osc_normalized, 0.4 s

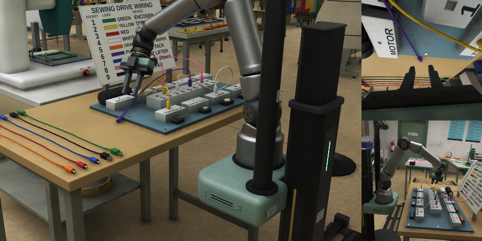R 489 133 93, -14 51 -85, -97 -26 1, 31. Base. Camera -645 1133 539, 63 -70 -34, -74 -67 1

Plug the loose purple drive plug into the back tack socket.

[-0.035, 0.234, -0.295, 0.133, 0.020, 0.017, 0.44, 0.000, 0.000, 0.000]
